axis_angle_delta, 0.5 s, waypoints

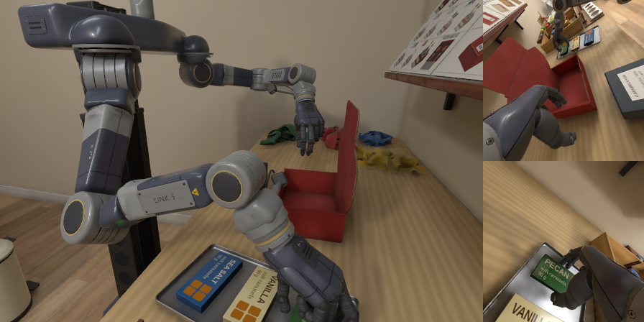R 537 -399 25, 0 0 -100, 99 -17 0, 59, tips 15 10 124, 23 83 126, 6 84 126, -10 40 66, -21 40 60. L 479 99 135, 0 1 -100, -33 94 0, 59, tips 15 -10 124, 23 -84 125, 6 -84 125, -9 -41 66, -21 -39 60. Base. Camera 525 -714 378, -27 90 -34, 96 28 -1

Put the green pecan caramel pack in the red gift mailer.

right position: 0.0 0.0 -0.6; rotation: -0.27 -0.61 -0.74 0.1; gripper: 5.3; thumb: 0.0 0.6 0.0; index: 0.0 -0.5 0.0; middle: 0.0 -0.5 0.0; ring: 0.0 0.0 0.1; little: 0.0 0.0 0.0
left position: 0.0 0.0 0.0; gripper: 5.9; thumb: 0.0 -0.1 0.0; index: 0.0 0.0 0.0; middle: 0.1 0.0 0.0; little: 0.0 0.0 0.0
base: 0.0 0.0 0.0
